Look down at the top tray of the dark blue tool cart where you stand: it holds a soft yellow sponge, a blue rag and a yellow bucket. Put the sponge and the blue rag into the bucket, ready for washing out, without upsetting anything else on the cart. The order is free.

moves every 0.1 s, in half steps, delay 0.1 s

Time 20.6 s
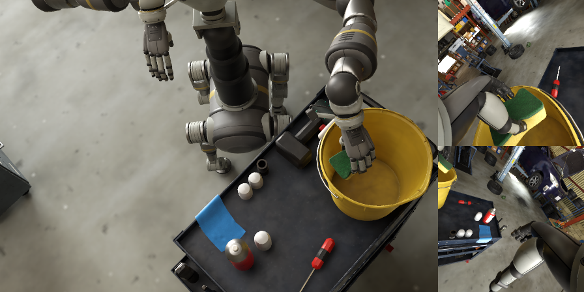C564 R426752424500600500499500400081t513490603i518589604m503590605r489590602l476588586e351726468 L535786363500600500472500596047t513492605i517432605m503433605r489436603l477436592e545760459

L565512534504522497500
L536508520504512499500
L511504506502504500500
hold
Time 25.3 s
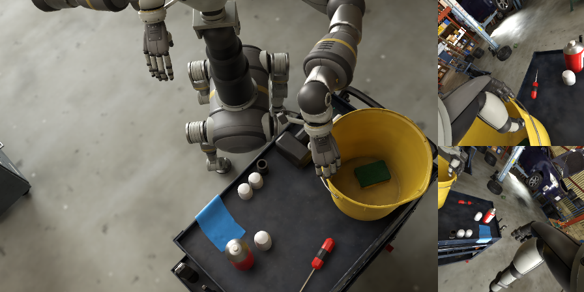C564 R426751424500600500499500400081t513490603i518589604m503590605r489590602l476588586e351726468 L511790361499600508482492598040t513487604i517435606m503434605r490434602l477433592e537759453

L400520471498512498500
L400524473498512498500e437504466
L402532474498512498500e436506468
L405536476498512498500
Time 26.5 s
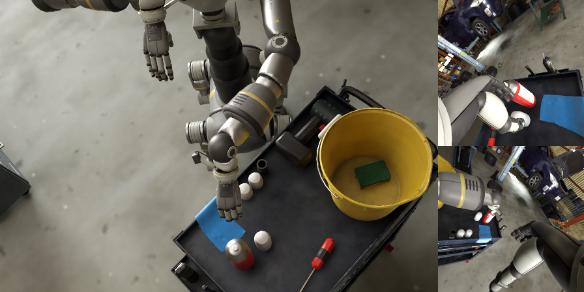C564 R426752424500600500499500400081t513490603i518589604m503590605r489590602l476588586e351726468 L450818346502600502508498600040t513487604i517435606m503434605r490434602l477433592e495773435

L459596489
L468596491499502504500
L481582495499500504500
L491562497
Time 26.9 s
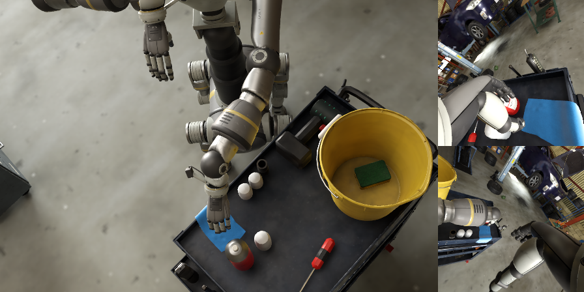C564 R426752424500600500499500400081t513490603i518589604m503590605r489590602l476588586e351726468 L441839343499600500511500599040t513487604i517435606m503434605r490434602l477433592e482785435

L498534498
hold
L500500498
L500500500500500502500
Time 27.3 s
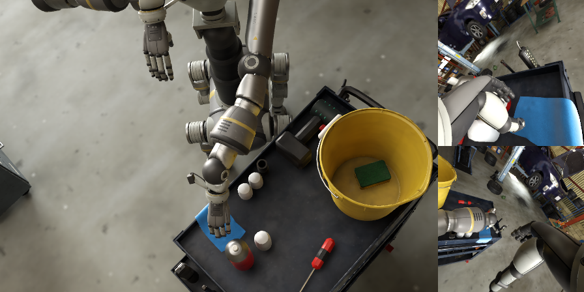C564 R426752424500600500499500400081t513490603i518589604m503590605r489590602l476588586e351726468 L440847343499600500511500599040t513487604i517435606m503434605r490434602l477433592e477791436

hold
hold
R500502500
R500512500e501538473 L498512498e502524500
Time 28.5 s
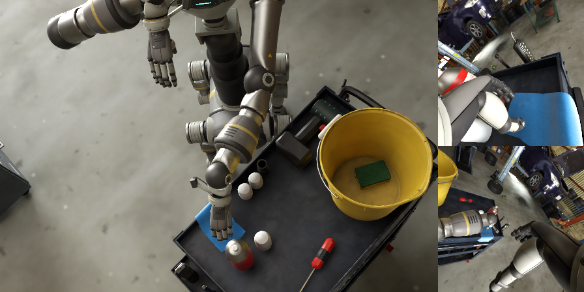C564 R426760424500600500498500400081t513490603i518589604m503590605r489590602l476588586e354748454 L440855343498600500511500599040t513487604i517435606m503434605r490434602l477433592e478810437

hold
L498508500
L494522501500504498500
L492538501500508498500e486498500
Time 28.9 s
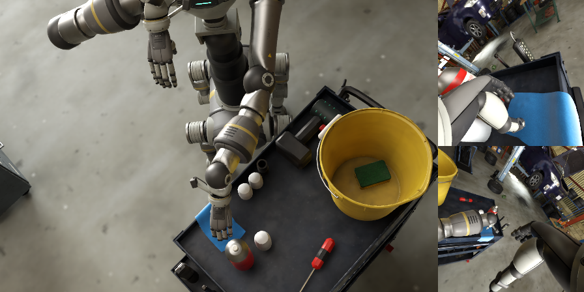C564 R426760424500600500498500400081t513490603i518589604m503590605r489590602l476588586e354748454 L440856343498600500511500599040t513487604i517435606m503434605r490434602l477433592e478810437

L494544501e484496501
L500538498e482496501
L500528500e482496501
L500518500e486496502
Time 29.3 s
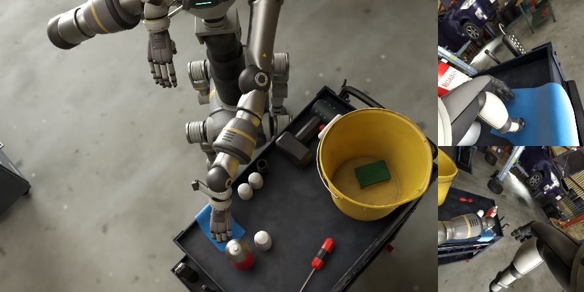C564 R426760424500600500498500400081t513490603i518589604m503590605r489590602l476588586e354748454 L439865343499600500514500599040t513487604i517435606m503434605r490434602l477433592e473809437

L500512500e486496502
L502514502e490500502
Le494502501
Le498504500
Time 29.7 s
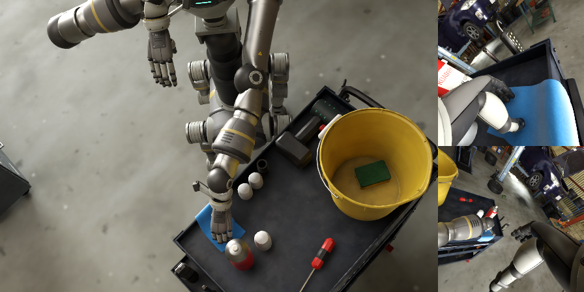C564 R426760424500600500499500400081t513490603i518589604m503590605r489590602l476588586e354748454 L438866343498600499514501599040t513487604i517435606m503434605r490434602l477433592e471808438

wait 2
R500500498
Lt500497500i500503499m500502500r500502500l500503500
Lt500495500i500505500m500505500r500505500l500505500
Li500505500l500505500
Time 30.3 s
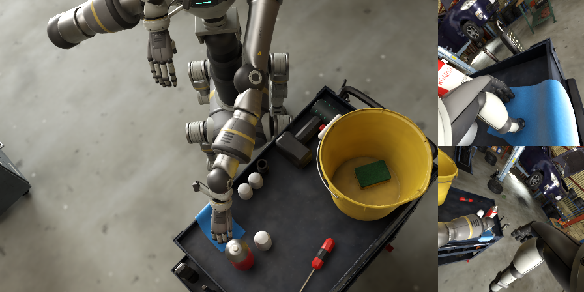C564 R426760424500600500499500400081t513490603i518589604m503590605r489590602l476588586e354748454 L438866343498600499514501599040t513487604i517435605m503435605r490434602l477433592e471808438

Li500504500m500504500r500505500l500505500
Lt500496500i500505500m500504500r500504500l500505500
Lt500496500i500505500m500504500r500504500l500505500
Li500504500m500504500r500504500l500505500
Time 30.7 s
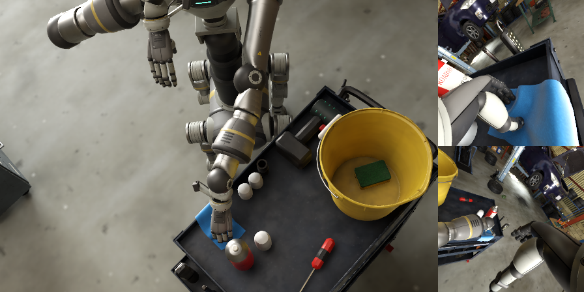C564 R426760424500600500499500400081t513490603i518589604m503590605r489590602l476588586e354748454 L438866343498600500514501599031t512485604i517442605m503441605r490441602l477441592e471808438

Lt500495500i500505500m500504500r500504500l500505500
Li500505500m500504500r500504500l500505500
Lt501495500m500504500r500504500l500505500
Lt501495500i500505500m500504500r500504500l500505500
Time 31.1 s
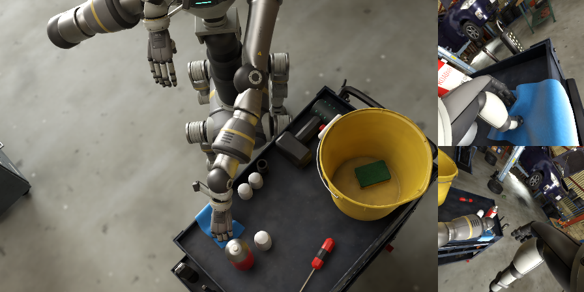C564 R426760424500600500498500400081t513490603i518589604m503590605r489590602l476588586e354748454 L438866343498600500514501599024t512482604i517447605m503445605r490445602l477446592e471808438

Lt501495500i500505500m500504500r500504500l500505500
Lt500495500i500505500m500504500r500504500l500505500
Lt500495500i500505500m500504500r500504500l500505500
Lt500495500i500505500m500504500r500504500l500505500
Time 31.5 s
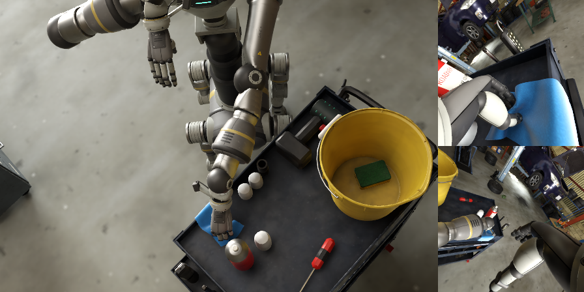C564 R426760424500600500498500400081t513490603i518589604m503590605r489590602l476588586e354748454 L438866343498600500514501599014t512478604i517453605m503450605r490450602l477452592e471808438

Lt500495500i500505500m500504500r500504500l500505500
Lt501495500i500505499m500504500r500504500l500505500
Lt501495500i500505499m500504501r500505500
Lt501494500m500504501r500505500
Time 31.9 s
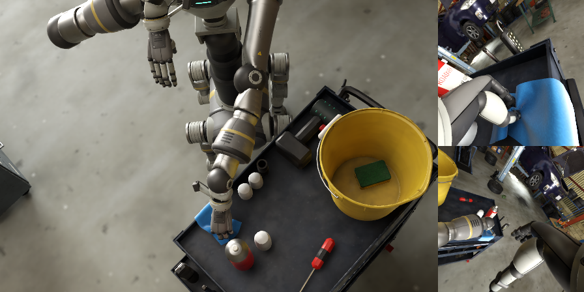C564 R426760424500600500499500400081t513490603i518589604m503590605r489590602l476588586e354748454 L438866343498600500514501599004t512473604i517458605m503455605r490455602l477458592e471808438

Lt500494500m500504500r500505500
L502514500t500493500m500504500r500504500
Lt501487496i499505498m500503499
Lt503473488i498513494m501507496
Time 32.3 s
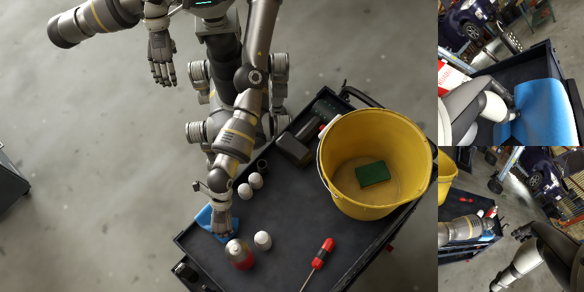C564 R426760424500600500499500400081t513490603i518589604m503590605r489590602l476588586e354748454 L438866343498600500514501599000t512471606i518459605m503460606r490461602l477460592e471808438

Lt506463479i497520489m501511494
L502512502t506463479i497521489
L500502500502500500500
L500486500
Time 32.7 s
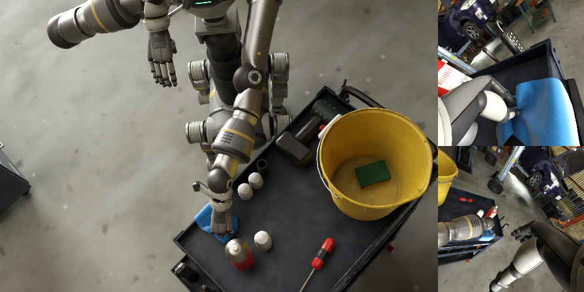C564 R426760424500600500499500400081t513490603i518589604m503590605r489590602l476588586e354748454 L438866343499600500514501599000t512469605i518460605m504460605r490462602l477460592e471807437

L500460498504500499500t506463478e523486492
L504434499m501512493e528466485
L502410498504500499500e530448485
L502398500504498501500i496520488e526440485
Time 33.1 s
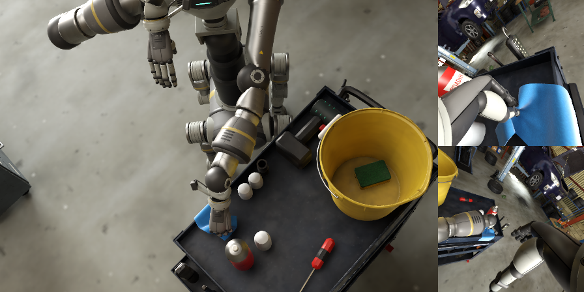C564 R426760424500600500499500400081t513490603i518589604m503590605r489590602l476588586e354748454 L439858342499600502514498599000t512469605i518460605m504460606r490462602l477460592e475804436

L502394502e524442488
L504392501e521446492
L507394503500500502500e519448495
L507398503498500502500
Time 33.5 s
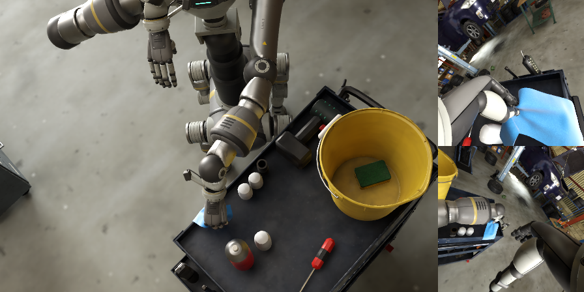C564 R426760424500600500499500400081t513490603i518589604m503590605r489590602l476588586e354748454 L439835342499600503513497599000t512468605i519460605m503461605r490462602l477460592e481792433

L507410505496500503500
L505434505496500503500
L502466502
hold
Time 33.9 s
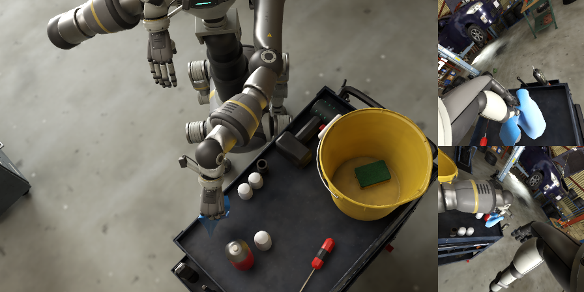C564 R426760424500600500499500400081t513490603i518589604m503590605r489590602l476588586e354748454 L440815343497600501513499599000t512468605i519460605m503461605r490462602l477460592e485783433

hold
hold
hold
hold
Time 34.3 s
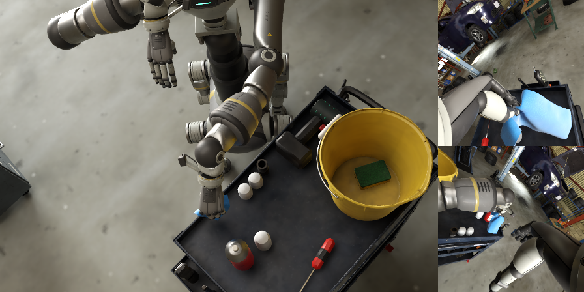C564 R426760424500600500498500400081t513490603i518589604m503590605r489590602l476588586e354748454 L440814343496600501513499599000t512468605i519460605m503461605r490462602l477460592e485782433

hold
hold
hold
hold
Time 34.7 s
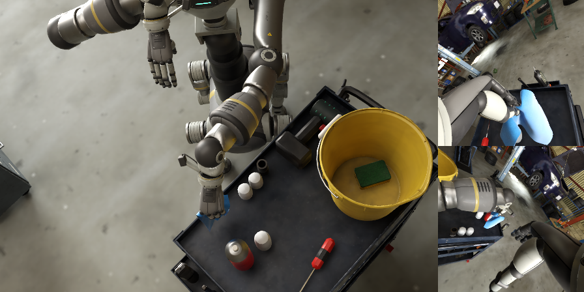C564 R426760424500600500498500400081t513490603i518589604m503590605r489590602l476588586e354748454 L440814343496600501513499599000t512468605i519460605m503461605r490462602l477460592e485782433

hold
hold
hold
hold
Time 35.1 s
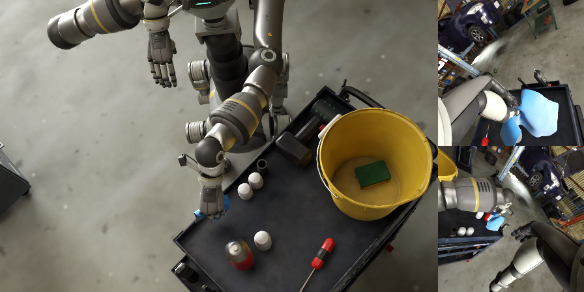C564 R426760424500600500499500400081t513490603i518589604m503590605r489590602l476588586e354748454 L440814343496600501513499599000t512468605i519460605m503461605r490462602l477460592e485782433

hold
hold
hold
hold
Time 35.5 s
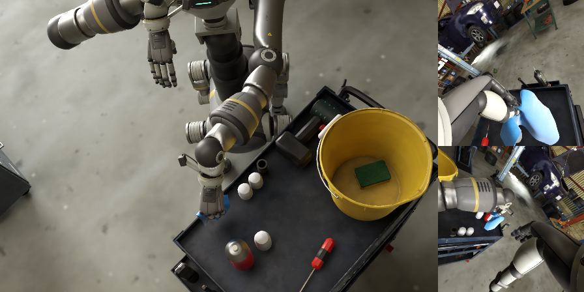C564 R426760424500600500499500400081t513490603i518589604m503590605r489590602l476588586e354748454 L440814343496600501513499599000t512468605i519460605m503461605r490462602l477460592e485782433

hold
hold
hold
hold
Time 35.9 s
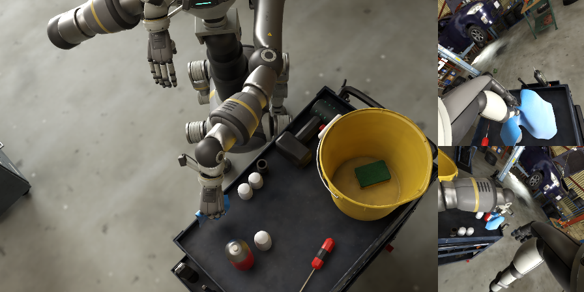C564 R426760424500600500498500400081t513490603i518589604m503590605r489590602l476588586e354748454 L440814343496600501513499599000t512468605i519460605m503461605r490462602l477460592e485782433

hold
hold
hold
hold
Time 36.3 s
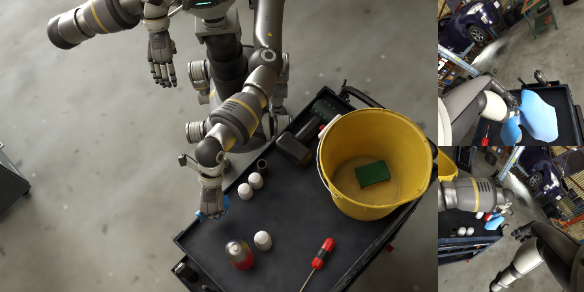C564 R426760424500600500498500400081t513490603i518589604m503590605r489590602l476588586e354748454 L440814343496600501513499599000t512468605i519460605m503461605r490462602l477460592e485782433

hold
hold
hold
hold
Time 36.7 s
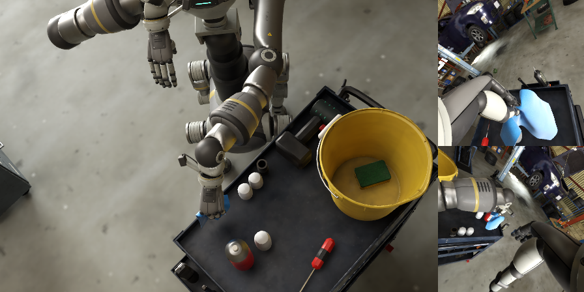C564 R426760424500600500499500400081t513490603i518589604m503590605r489590602l476588586e354748454 L440814343496600501513499599000t512468605i519460605m503461605r490462602l477460592e485782433

hold
hold
hold
hold
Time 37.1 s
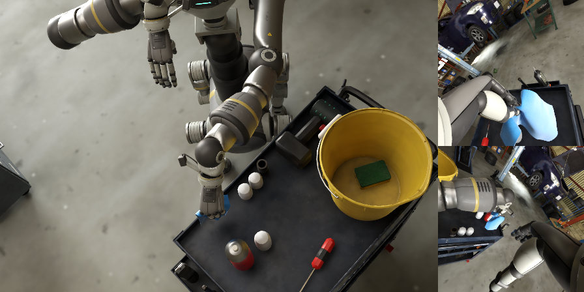C564 R426760424500600500499500400081t513490603i518589604m503590605r489590602l476588586e354748454 L440814343496600501513499599000t512468605i519460605m503461605r490462602l477460592e485782433

hold
hold
hold
hold
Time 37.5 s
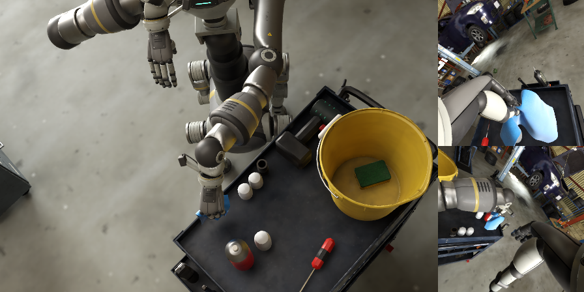C564 R426760424500600500499500400081t513490603i518589604m503590605r489590602l476588586e354748454 L440814343496600501513499599000t512468605i519460605m503461605r490462602l477460592e485782433

hold
hold
hold
hold
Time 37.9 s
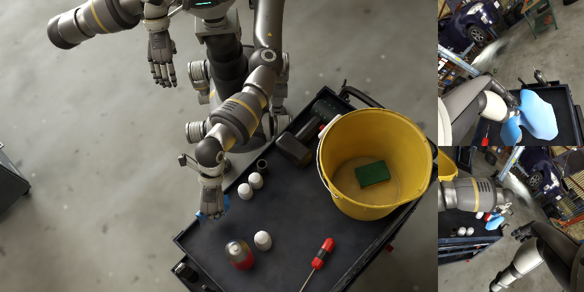C564 R426760424500600500499500400081t513490603i518589604m503590605r489590602l476588586e354748454 L440814343496600501513499599000t512468605i519460605m503461605r490462602l477460592e485782433

hold
hold
hold
hold
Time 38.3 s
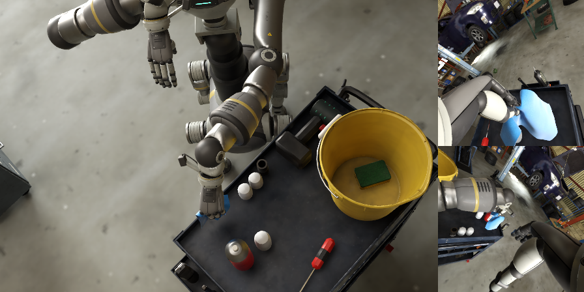C564 R426760424500600500499500400081t513490603i518589604m503590605r489590602l476588586e354748454 L440814343496600501513499599000t512468605i519460605m503461605r490462602l477460592e485782433

hold
hold
hold
L517474505500498500500
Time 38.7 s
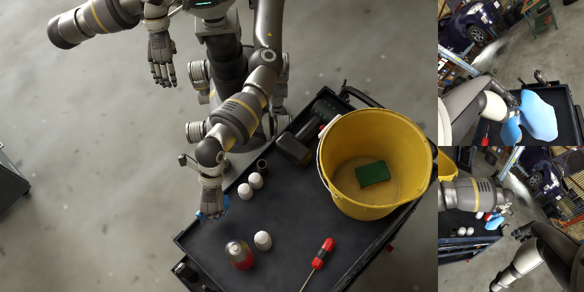C564 R426760424500600500499500400081t513490603i518589604m503590605r489590602l476588586e354748454 L440814343496600501513499599000t512468605i519460605m503461605r490462602l477460592e485782433

L536444510
L551424515500498500500
L558420518502496500500
L562418518502494498500
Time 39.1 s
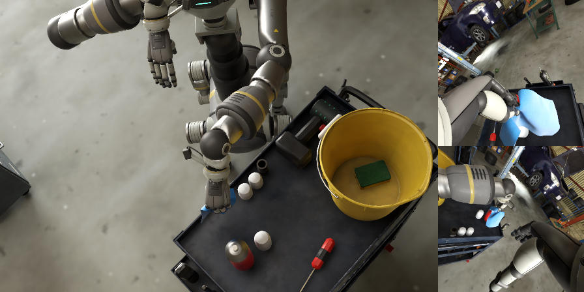C564 R426760424500600500498500400081t513490603i518589604m503590605r489590602l476588586e354748454 L449802345497600501511499599000t512468605i519460605m503461605r490462602l477460592e495776434

L564420517500494498500
L568422519500494500500
L573426522500494500500e547460514
L575428522500492500500
